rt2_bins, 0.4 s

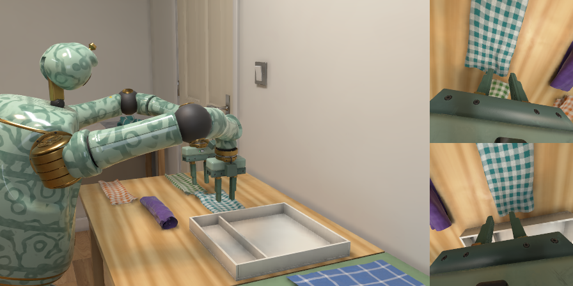R 602 -101 70, -1 5 -100, 100 1 -1, 34. L 604 112 61, 0 -10 -100, -100 -1 0, 34. Base. Camera 63 -1299 521, 38 90 -21, 92 -39 -1

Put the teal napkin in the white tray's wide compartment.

0 128 128 121 128 128 128 177 127 127 124 130 127 126 176 128 128 128
